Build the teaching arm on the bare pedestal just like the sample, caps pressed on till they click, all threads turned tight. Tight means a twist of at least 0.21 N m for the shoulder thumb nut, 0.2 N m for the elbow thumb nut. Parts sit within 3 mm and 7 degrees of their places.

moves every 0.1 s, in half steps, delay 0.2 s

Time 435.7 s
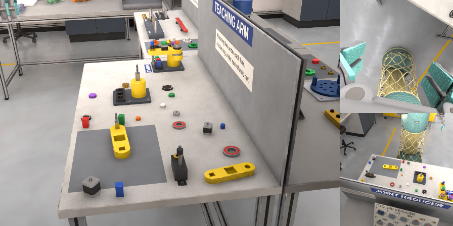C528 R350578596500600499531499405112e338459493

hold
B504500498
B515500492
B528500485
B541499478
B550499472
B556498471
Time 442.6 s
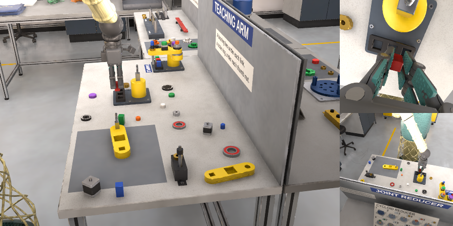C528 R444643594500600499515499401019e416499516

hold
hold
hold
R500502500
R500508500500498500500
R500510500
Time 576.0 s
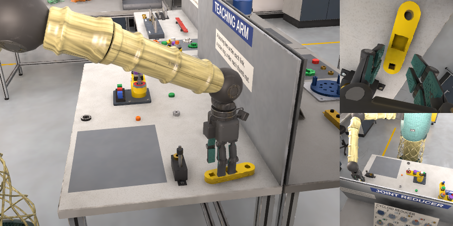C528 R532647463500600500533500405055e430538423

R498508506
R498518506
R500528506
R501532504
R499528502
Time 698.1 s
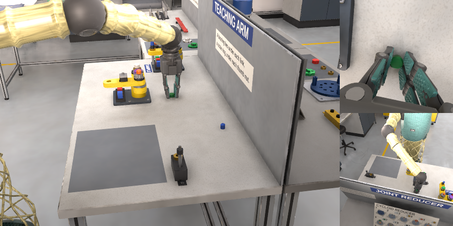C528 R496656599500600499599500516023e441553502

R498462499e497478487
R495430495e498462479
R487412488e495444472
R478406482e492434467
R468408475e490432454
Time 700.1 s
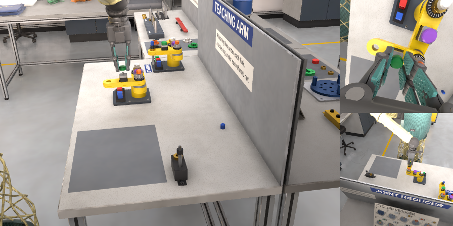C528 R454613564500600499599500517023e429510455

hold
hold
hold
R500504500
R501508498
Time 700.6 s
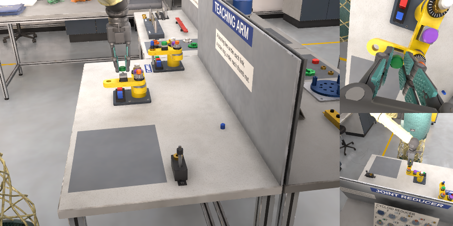C528 R454613564500600499599500517023e429510455

R500510500
R500510500
R500510500
R500512500
R499510502
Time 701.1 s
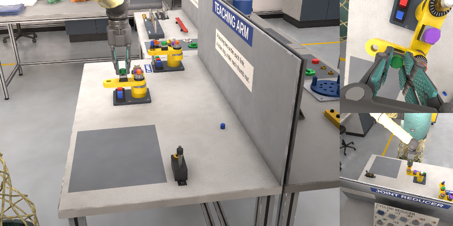C528 R454616564500600499599500517023e430511456

R499506502
hold
R500502500
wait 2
R500506500
R500510500
R500514500
R500518500
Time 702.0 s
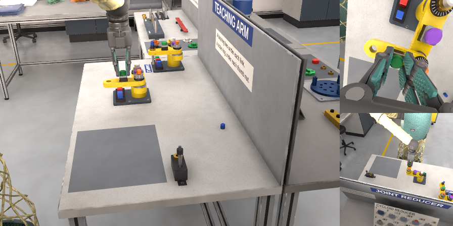C528 R454617564500600500599500517023e430511456

R500522500
R500526500
hold
hold
R500516500e507514498
R500510500
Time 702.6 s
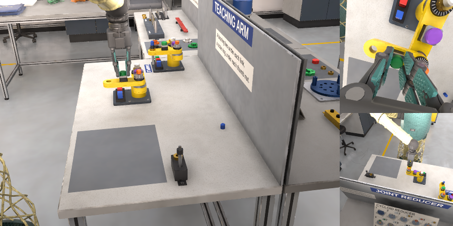C528 R454618564501600500599499517023e430511457

R500504500
R500500500
R500498500
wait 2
R500500500500500500510
hold
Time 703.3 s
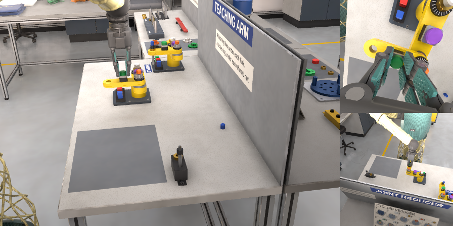C528 R454617564500600499599500517023e430512456

hold
hold
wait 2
R499488502
R501478498
R509474482
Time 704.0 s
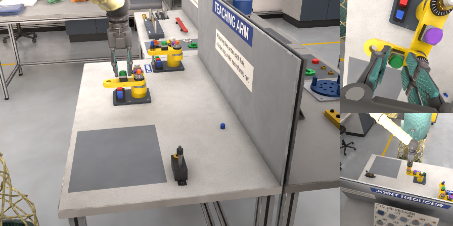C528 R454617564500600499599500517033e430512456

R521476460e491498458
R539490426e489508433
R552508400500500500503e488518416
R559520390e489526412
R559524390500500500504e487528418
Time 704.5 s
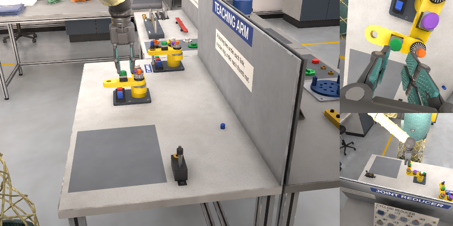C528 R460612552500600500599500517033e427512442

R559528390e486528424
R559532392498502499500e485532427
R559534392e485534434
R559534392498500499503e484534438
R559536392e483534439
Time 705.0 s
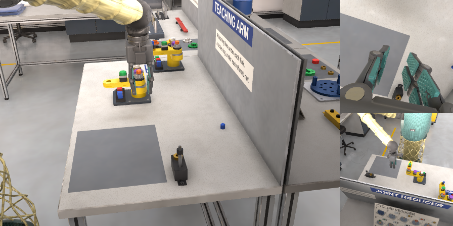C528 R475619525500600500599500516037e424519424

R556538393e484534446
R556540395e484532452
R558542395e487536457
R554542403e491536464
R546542415e493534471
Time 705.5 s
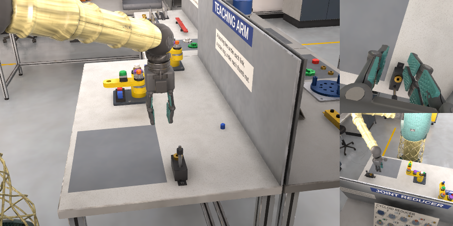C528 R493631491499600500599501516040e419531406

R530536444
R514528473
R504514493
hold
hold
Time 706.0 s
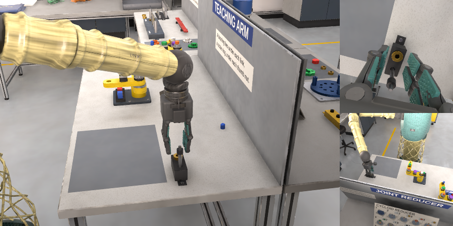C528 R502640475499600500599501516040e418537401

hold
R501514504
R500526506
R501530504
R501524502
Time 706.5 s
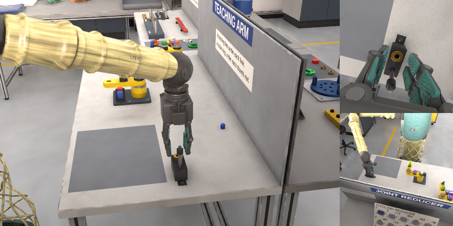C528 R502643475500600499599500516040e419538402

R500514500
hold
hold
hold
R499498502500500500476
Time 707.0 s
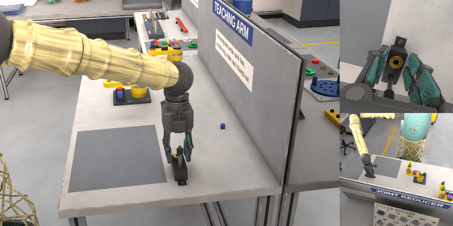C528 R502647475500600499599500516040e420539403

hold
hold
hold
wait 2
R498492501500500500492
R498480501
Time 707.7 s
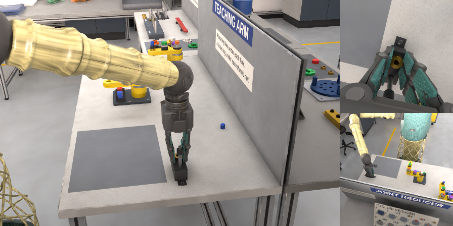C528 R502647475500600499599500516023e420539403

R496466507e491490494
R488454520e491484495
R470448542e493474502
R454448564e497466512
R445454580e501464521
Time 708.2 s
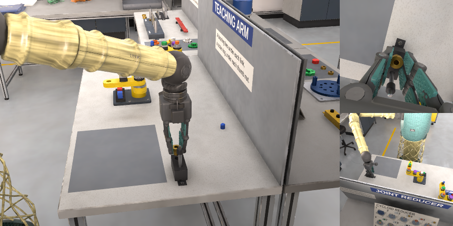C528 R499638480500600500599500516023e418535402

R441458586e505466528
R441462586e505466528
R439464585e508468533
R441462586e509468536
R441464586e510468540
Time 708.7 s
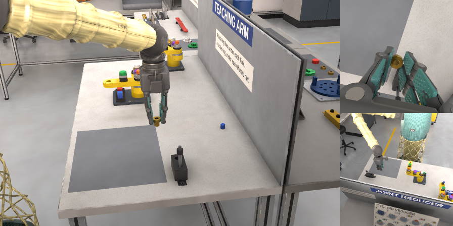C528 R485628500500600499599500516023e419527408

R439468585e509468544
R439468587e510468548
R439468587e511470551
R439470587e511470553
R441474588502500501500e509472556
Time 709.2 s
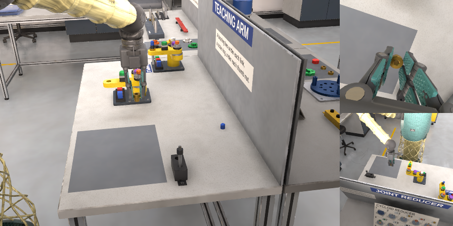C528 R468618523500600499599500516023e421518420

R441476588e510472561
R438480589e511474565
R438484589e510476571
R439494585e512484572
R444508578
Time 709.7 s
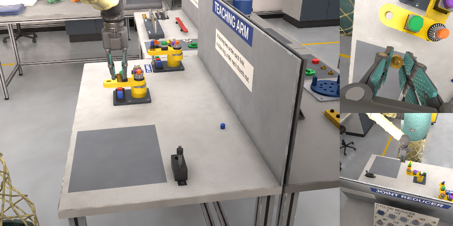C528 R450612550500600499599500516023e425508441

R459520559
R479526532
R493522511
hold
hold
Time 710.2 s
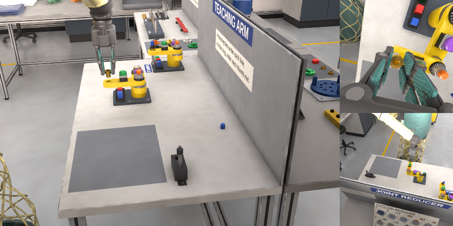C528 R441616563500600499599500516023e427507454

hold
hold
R499502498
R499506498
R499510498
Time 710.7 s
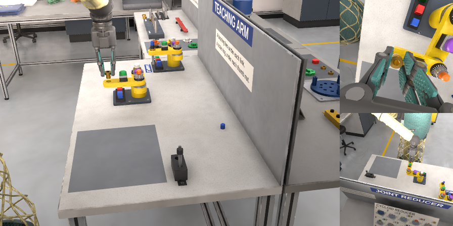C528 R440617563500600500599500516023e427507455

R501512498e506512500
R500510500
R500510500
R498510499
R499512502
